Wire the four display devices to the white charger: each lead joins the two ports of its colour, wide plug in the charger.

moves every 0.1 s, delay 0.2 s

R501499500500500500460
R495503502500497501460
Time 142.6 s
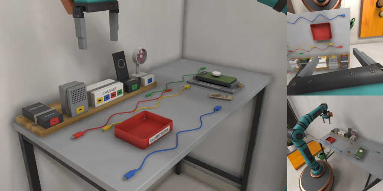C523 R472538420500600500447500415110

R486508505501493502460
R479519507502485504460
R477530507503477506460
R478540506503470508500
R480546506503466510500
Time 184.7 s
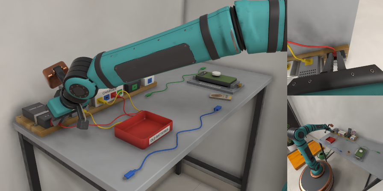C523 R434600430449575542437500423012

hold
hold
R502498500500500500510
R502498500500500500507
hold
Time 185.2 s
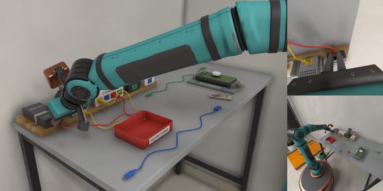C523 R434600430448574543437500423022

hold
hold
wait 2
R503491498
R507482497500500500503
R515473500500496500500
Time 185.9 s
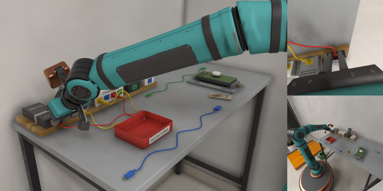C523 R434599430448574543437500423019

R524469506500492499500
R531473517500486499500
R534478526501482498500
R536483533501479498500
R536485537501478498500
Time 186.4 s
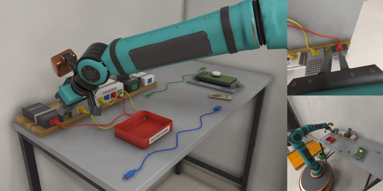C523 R443589433444575536447501415022

R537487539501477498500
R538489541502476498500
R541490544502473498500
R545491549503471498500
R549491554503468498500
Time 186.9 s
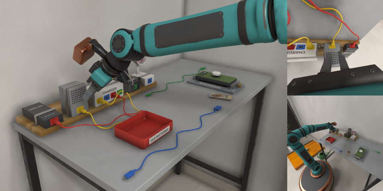C523 R458585449438576518476504403022

R552492559503466498500
R555494562503465498500
R556496564504464498500
R558500565504463499500
R558504565504463499500
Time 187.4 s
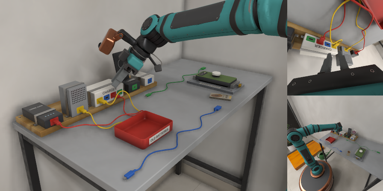C523 R478582472438578492522508403022

R556510563504464499500
R553516559504466499500
R544524549504470499500
R534532536503474499500
R522535522502480499500
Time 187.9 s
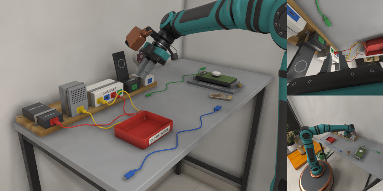C523 R500586497447579469564513425022

R512533511501487499500
R505525504501493499500
hold
hold
hold
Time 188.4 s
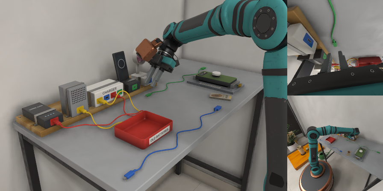C523 R505598504454580461577514438022

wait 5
R500499498
hold
hold
R500498498
hold
hold
hold
R500508499
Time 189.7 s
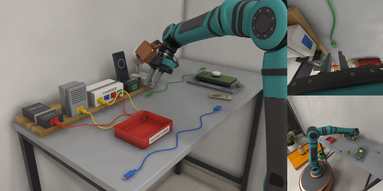C523 R505599503455580461577514438022

R499518500
R499523500
R500522500
R501514499
R501507499
hold
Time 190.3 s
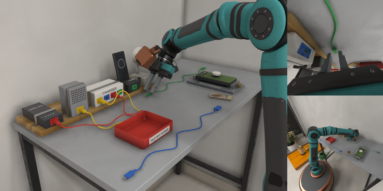C523 R505606504455580461577514438022

R500499498500500500478
hold
hold
R500499499
hold
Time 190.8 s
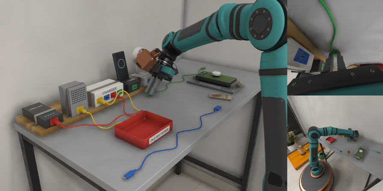C523 R505607503455580461577514438012

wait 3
R500490499500503500500
R500482499500507500500
R499476498500515499500
R498476498499523499500
R497478498499530499500
R497480498498534499500
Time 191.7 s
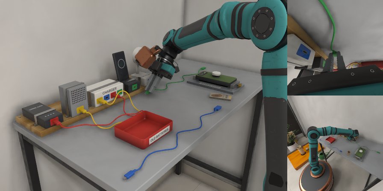C523 R504602504452580465571513431012

R498482496498537499500
R498483495498538499500
R497484493498538500500
R497485492498538500500
R497487491498538500500
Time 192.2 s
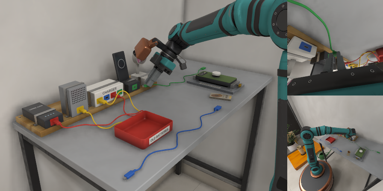C523 R503595503442581488531509405012

R497489489498538500500
R495492488498538500500
R494495489499537501500
R493500491499535501500
R493504494499533501500
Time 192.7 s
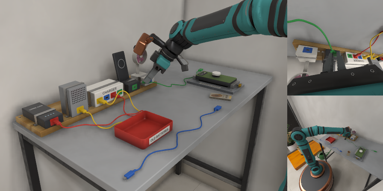C523 R502591499444581516479505402012

R492507498499530501500
R492511501499525501500
R491515504499517501500
R491516506499510501500
R493513505
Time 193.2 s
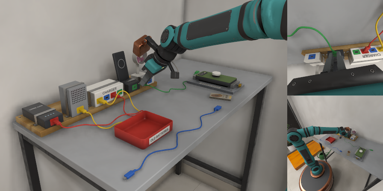C523 R498594498454581537441503420012

R496507503500502500500
R499502500
hold
hold
hold
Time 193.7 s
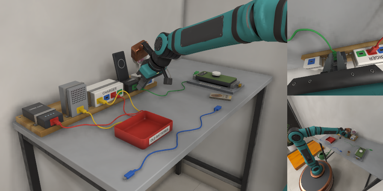C523 R496599500456581539436503423012

hold
R499499501
R498500502
R497500503
R496499503
R496498503
R496498503
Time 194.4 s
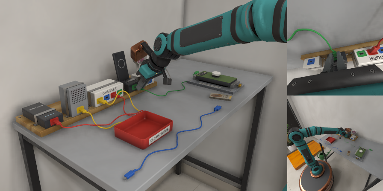C523 R495599501456581539436503423012

R496499503
R494499504
R493499505
R492499506
R492499506
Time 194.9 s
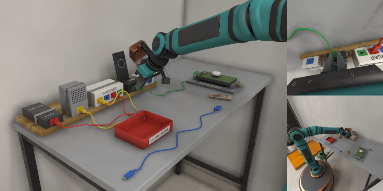C523 R494599502457581539436502423012

hold
hold
R499499501
R502499498
R503499497
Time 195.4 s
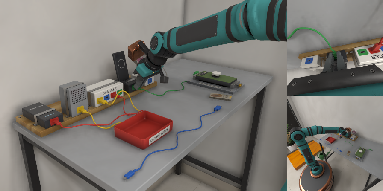C523 R493599502457582538436502423012

hold
hold
hold
R501498498500500500510
R501498499500500500507
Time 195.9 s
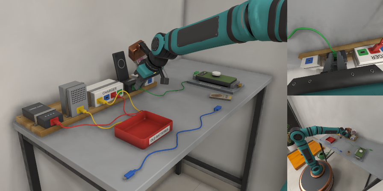C523 R493599502456580540436503423012

hold
hold
hold
hold
hold
R503490497
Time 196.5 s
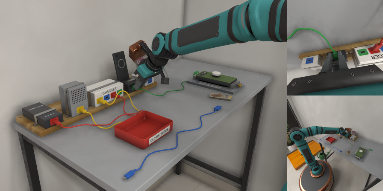C523 R494599502456580540436503423019

R506482496500501500511
R516474500499504500500
R528472509499509499500
R543478528499518499500
R554484546498526499500
R562492560498532499500
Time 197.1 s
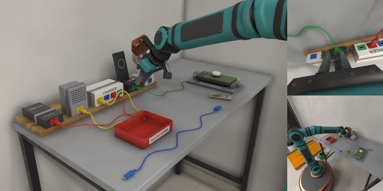C523 R499591503459581541432502427030

R565497567498534499500
R566500570498536499500
R566502571498536499500
R565503571498537499500
R565504570498537499500
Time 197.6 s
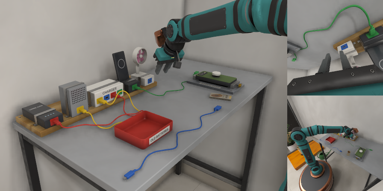C523 R523589528480583552407500463030

R565506570498537499500
R564507569498536500500
R561509566498535500500
R557510562498533500500
R550511554498529500500
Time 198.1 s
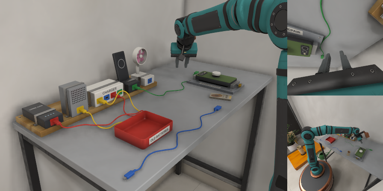C523 R549592556506585552401500512030

R542512545499524500500
R531514533500517500500
R520514522500510499500
R511511512
hold
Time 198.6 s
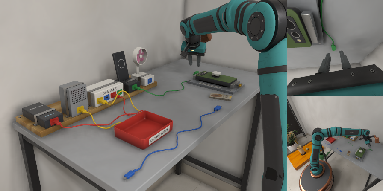C523 R566597576522587545411500545030

hold
hold
hold
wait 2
R500508499501501501500
R499517500501502501500
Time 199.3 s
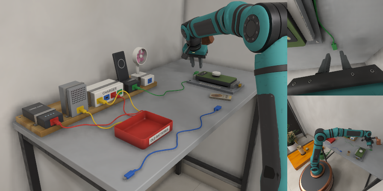C523 R568599578524587544412501547030

R499523500
R500522499
R500514499
hold
hold
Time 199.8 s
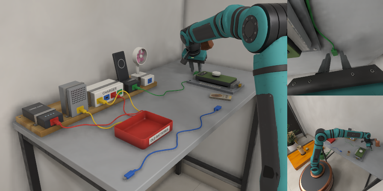C523 R568607578524586544413499548030

R500499499500500500470
hold
hold
hold
R501499498
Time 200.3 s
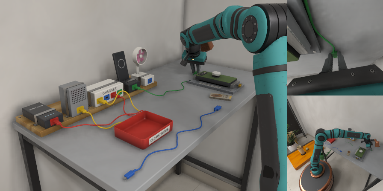C523 R568608578524586544413499549016

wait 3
R500499499
hold
hold
R498489496500499500500
R493479490500497500500
R481470475500490500500
R468468459500483500500
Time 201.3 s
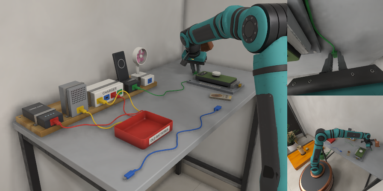C523 R567606577524587544412500548016

R456471444500477500500
R448476435500473500500
R444481429500471501500
R442485427500470501500
R441488426500470501500
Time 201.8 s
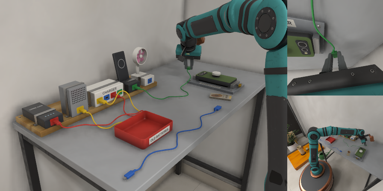C523 R550595557510586549402500520016

R440490426500470501500
R439491425500470501500
R439492425500470501500
R439494425499470501500
R439495425499470501500
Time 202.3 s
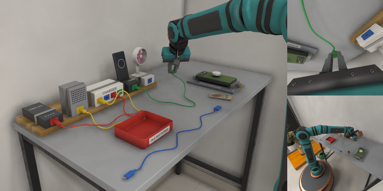C523 R526592528489586550402500479016

R438497425499470501500
R438498425500470501500
R439501429500471500500
R442503434500473501500
R447508445499477501500
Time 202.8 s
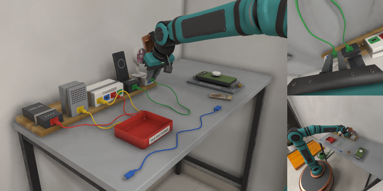C523 R504591501472586543417501445016

R453511457499481501500
R463516474499487501500
R473518488
R485514497
hold
